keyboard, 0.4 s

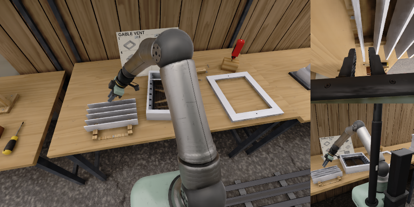R -253 603 522, -61 79 -10, 16 0 -99, 22. Base. Camera 696, 0 78 62, 100 0 0

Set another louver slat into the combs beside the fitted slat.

> f13 w1
